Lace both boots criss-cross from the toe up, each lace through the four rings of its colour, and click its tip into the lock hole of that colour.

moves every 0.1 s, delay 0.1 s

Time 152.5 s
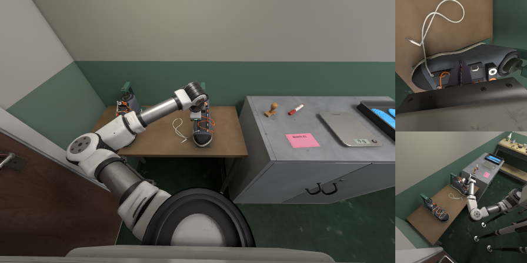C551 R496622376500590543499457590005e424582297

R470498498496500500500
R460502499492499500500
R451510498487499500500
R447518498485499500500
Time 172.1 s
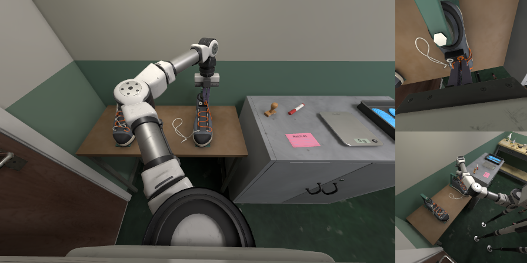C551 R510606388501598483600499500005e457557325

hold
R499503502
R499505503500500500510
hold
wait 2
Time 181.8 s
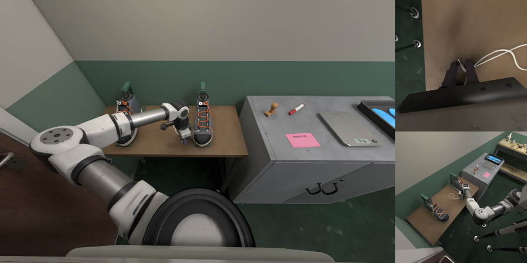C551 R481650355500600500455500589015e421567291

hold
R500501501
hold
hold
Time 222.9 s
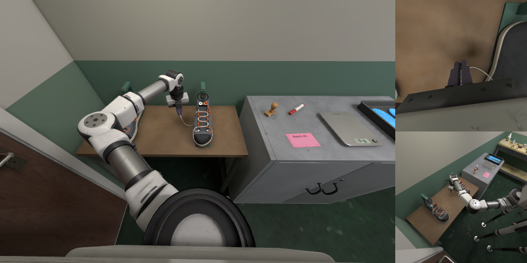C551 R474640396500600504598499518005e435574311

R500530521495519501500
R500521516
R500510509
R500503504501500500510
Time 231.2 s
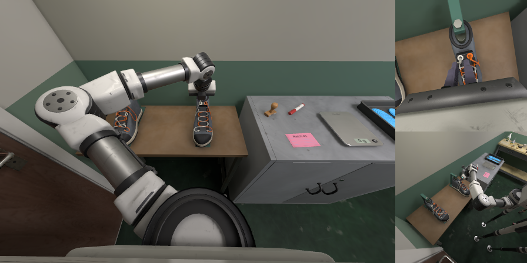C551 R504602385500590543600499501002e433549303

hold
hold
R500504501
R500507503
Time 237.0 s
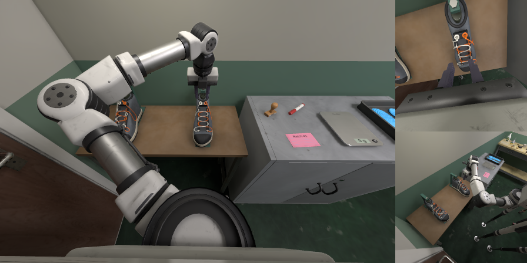C551 R504586369500600510600499501049e437544305

R501486485489500500500
R500494494
hold
hold
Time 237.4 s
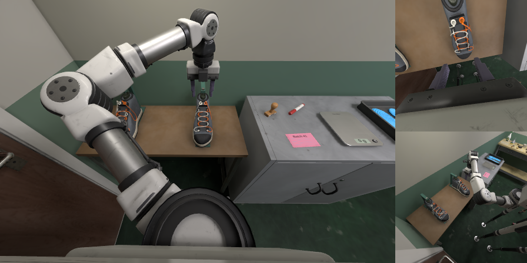C551 R504582366501600500600499501060e439543306

hold
hold
hold
hold
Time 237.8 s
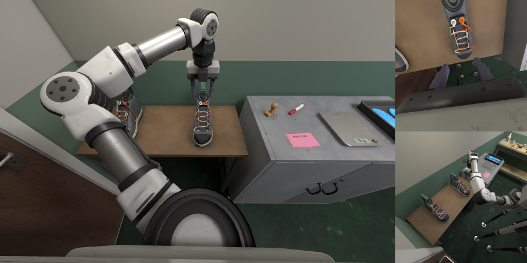C551 R504582366500600500600500501060e439543306

hold
hold
hold
hold
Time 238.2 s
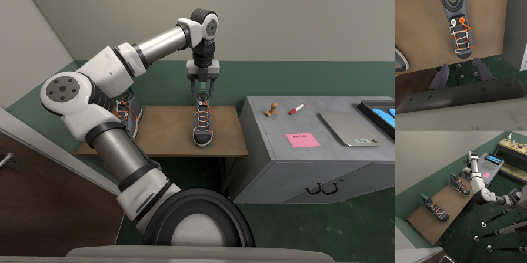C551 R504582366500600500600500501060e439543306

done
